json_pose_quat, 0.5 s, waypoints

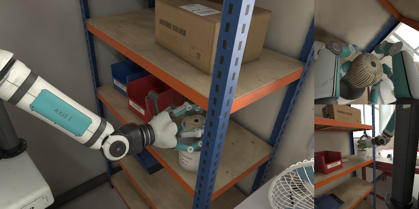R 348 601 492, 23 96 -12, 91 -26 -31, 70, tips 0 -39 147, 37 -12 147, 24 33 147, -7 49 144, -32 -20 145. Camera 685 142 947, -60 55 -57, 67 74 1
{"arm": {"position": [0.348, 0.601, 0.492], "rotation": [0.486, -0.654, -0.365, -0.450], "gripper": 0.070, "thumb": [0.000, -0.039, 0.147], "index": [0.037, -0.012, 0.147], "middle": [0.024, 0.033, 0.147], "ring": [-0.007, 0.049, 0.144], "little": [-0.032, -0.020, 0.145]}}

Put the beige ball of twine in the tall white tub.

{"arm": {"position": [0.348, 0.604, 0.491], "gripper": 0.055, "thumb": [0.000, -0.045, 0.147], "index": [0.042, -0.014, 0.147], "middle": [0.024, 0.034, 0.146], "ring": [-0.030, -0.002, 0.131], "little": [-0.022, 0.020, 0.131]}}
